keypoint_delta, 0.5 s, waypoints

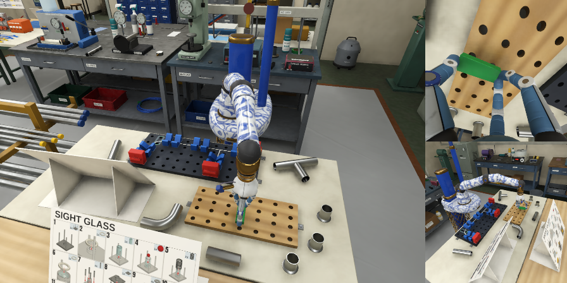R 102 753 610, -1 100 0, 26 0 97, 48, tips 0 -75 144, 11 7 148, -3 7 150. Base. Camera 818, -1 60 80, 100 1 0

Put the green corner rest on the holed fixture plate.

R452472553492499516503500478t500512507i488490492m504492497 B500500500
